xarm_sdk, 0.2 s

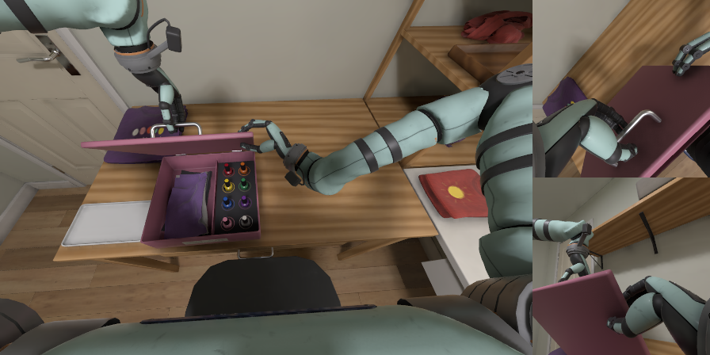R 426 31 278, 19 93 -31, 82 3 57, 15, tips 13 26 104, 18 53 105, 3 53 105. L 426 175 319, -64 -2 -77, -77 -3 64, 26, tips 13 -20 104, 18 -58 105, 4 -59 105. Base. Head -3 52. Camera 123 -4 590, 52 -3 -85, -5 -100 1
right.set_servo_cartesian([426.3, 31.2, 277.9, 118.4, -49.4, 146.4])
right.set_gripper_position(158)
right.move_thumb(12.7, 25.6, 104.3)
right.move_index(17.9, 53.4, 105.3)
right.move_middle(3.5, 53.0, 105.1)
left.set_servo_cartesian([426.3, 174.8, 319.4, 140.2, 0.3, -87.8])
left.set_gripper_position(275)
left.move_thumb(12.5, -19.8, 104.3)
left.move_index(17.6, -58.3, 105.2)
left.move_middle(3.6, -58.5, 104.9)
base.move(0.0, 0.0, 0.0)
head.move(-3.1, 52.0)

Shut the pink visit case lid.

right.set_servo_cartesian([426.7, 31.1, 277.9, 118.4, -49.4, 146.4])
right.set_gripper_position(139)
right.move_thumb(11.9, 27.6, 104.4)
right.move_index(17.8, 53.2, 105.3)
right.move_middle(3.4, 53.4, 104.8)
left.set_gripper_position(178)
left.move_thumb(12.6, -24.7, 104.3)
left.move_index(17.6, -53.1, 105.3)
left.move_middle(3.6, -54.4, 104.9)
head.move(-3.2, 52.0)
